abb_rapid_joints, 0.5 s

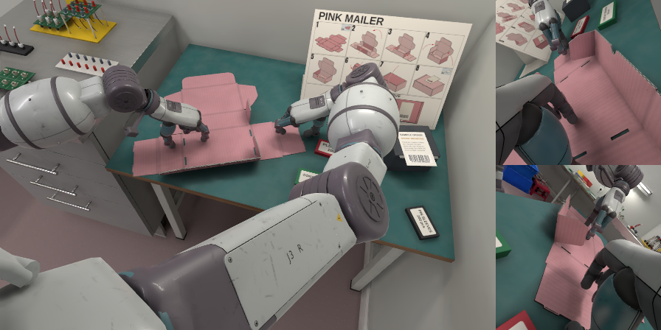R joints 60 33 -37 39 97 -92 -119, 748 -373 15, 12 24 -96, -27 94 20, 34, tips 24 20 139, 23 96 140, 9 54 93. L joints 51 25 -61 95 46 -58 -9, 645 -71 23, 9 4 -99, -46 89 0, 48, tips 21 -11 153, 21 -105 155, 9 -54 91. Torso joints 549. Base. Camera 103 -372 740, 56 12 -82, 21 -98 0
T_ROB_R: MoveAbsJ [60.3,33.2,-36.7,39.1,97.2,-91.8,-118.9], vmax, fine, tool0;
T_ROB_R: g_MoveTo 34.3;
T_ROB_R: Set_thumb [23.6,20.4,138.6];
T_ROB_R: Set_index [23.4,95.7,140.1];
T_ROB_R: Set_middle [8.5,54.4,92.6];
T_ROB_L: MoveAbsJ [51.5,24.6,-60.7,94.5,45.8,-57.9,-9.0], vmax, fine, tool0;
T_ROB_L: g_MoveTo 48.1;
T_ROB_L: Set_thumb [21.2,-11.1,153.4];
T_ROB_L: Set_index [21.4,-104.9,154.6];
T_ROB_L: Set_middle [8.6,-54.3,90.7];
Set_torso [548.6];
Set_base [0.0,0.0,0.0];

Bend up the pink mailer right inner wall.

T_ROB_R: MoveAbsJ [60.5,32.7,-36.9,38.1,96.7,-91.3,-119.5], vmax, fine, tool0;
T_ROB_R: g_MoveTo 34.4;
T_ROB_R: Set_thumb [23.5,20.4,138.5];
T_ROB_R: Set_index [23.9,95.3,139.4];
T_ROB_R: Set_middle [8.5,53.9,92.2];
T_ROB_L: MoveAbsJ [51.2,24.6,-60.7,93.9,45.7,-57.2,-9.4], vmax, fine, tool0;
T_ROB_L: g_MoveTo 51.6;
T_ROB_L: Set_thumb [21.6,-8.7,153.8];
T_ROB_L: Set_index [21.6,-107.2,154.7];
T_ROB_L: Set_middle [8.7,-54.3,90.8];
Set_torso [547.7];
